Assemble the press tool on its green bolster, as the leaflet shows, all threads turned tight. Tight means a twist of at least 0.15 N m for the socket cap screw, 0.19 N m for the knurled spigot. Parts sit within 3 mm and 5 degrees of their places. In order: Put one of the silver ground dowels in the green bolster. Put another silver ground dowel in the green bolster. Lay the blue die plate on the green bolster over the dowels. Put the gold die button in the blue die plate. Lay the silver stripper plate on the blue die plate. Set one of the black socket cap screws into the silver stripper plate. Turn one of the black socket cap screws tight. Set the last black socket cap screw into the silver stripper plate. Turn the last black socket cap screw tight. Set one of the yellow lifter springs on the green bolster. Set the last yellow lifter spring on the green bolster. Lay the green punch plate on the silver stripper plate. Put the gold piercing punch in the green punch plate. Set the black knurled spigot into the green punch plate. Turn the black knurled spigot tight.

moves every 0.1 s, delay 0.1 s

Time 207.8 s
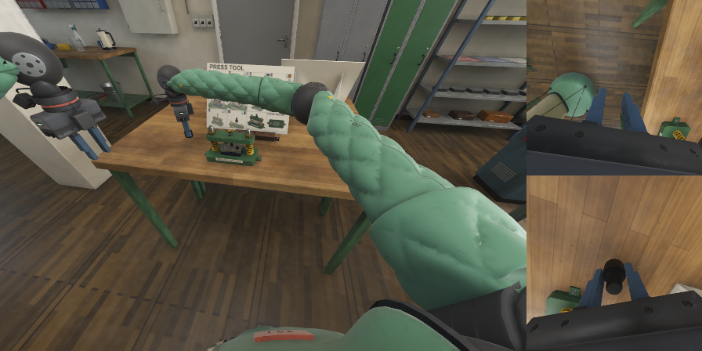C543 R423601426500600501456499590033e540551381 L391575351500600500531500595026e313537253

R549473497499463500500
R550474496499463499500
R550473494500462499500
R550472490500461500500
R549472487499461500500
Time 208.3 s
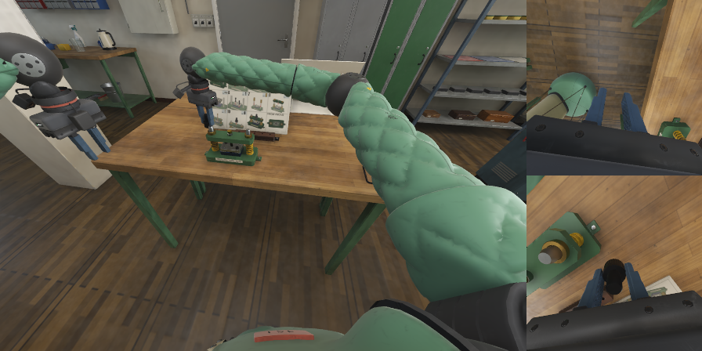C543 R447588424500600501410500544033e564545383 L390575351500600500531500595026e313537253

R545473481499462499500
R539475472499463499500
R532478463500466500500
R526485457500469500500
R518496462499476500500
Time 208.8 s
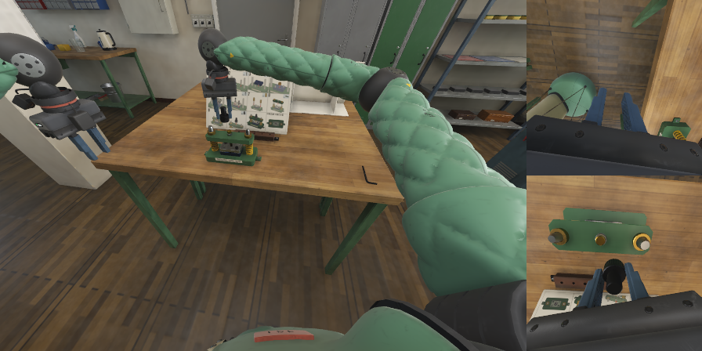C543 R467577411500600501402500481033e587542380 L390575351500600500531500595026e313537253

R511509475499485499500
R505513488499493499500e502507500
R502508496
hold
hold
